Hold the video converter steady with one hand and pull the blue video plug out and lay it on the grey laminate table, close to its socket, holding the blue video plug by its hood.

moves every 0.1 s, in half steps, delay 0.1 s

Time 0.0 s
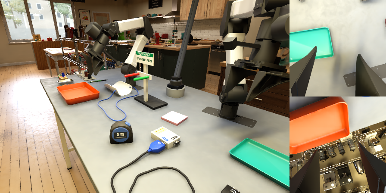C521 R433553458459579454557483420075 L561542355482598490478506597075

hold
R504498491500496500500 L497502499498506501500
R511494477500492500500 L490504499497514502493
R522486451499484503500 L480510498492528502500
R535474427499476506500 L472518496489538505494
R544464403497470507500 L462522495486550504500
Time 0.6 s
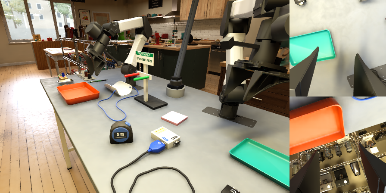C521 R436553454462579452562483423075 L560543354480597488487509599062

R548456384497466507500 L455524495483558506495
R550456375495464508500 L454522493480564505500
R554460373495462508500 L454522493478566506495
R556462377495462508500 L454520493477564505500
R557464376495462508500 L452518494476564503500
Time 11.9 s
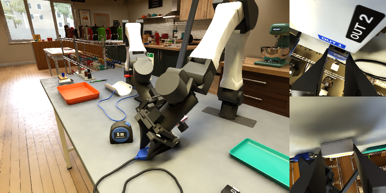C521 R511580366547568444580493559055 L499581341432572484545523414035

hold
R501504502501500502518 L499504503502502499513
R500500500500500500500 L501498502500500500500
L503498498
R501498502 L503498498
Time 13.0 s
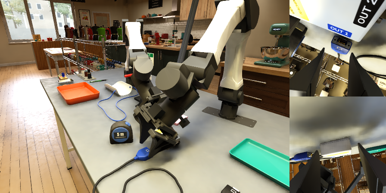C521 R510577369547570446581492559073 L500576341432572486544524414048

R484394500486496499500 L521408478480512517500
R480402503487496498500 L524414478480514517500
R483416503490496499500 L523426481482512516500
R485432502492496498500 L521442485486510511500
R491450501 L513462490491506508500
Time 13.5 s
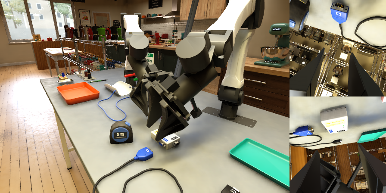C521 R507560369548566443579495561073 L504559337425563482535516408048

L507476496
hold
hold
hold
hold
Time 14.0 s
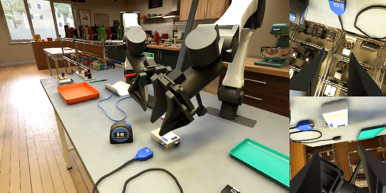C521 R506557370549566443579495561073 L506556336423561482533514407048

hold
hold
hold
hold
hold
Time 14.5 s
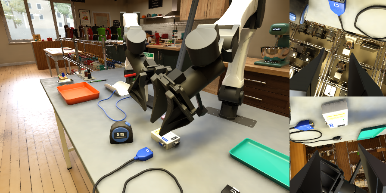C521 R506557370549566443579495561073 L506556336423561482533514407048

done
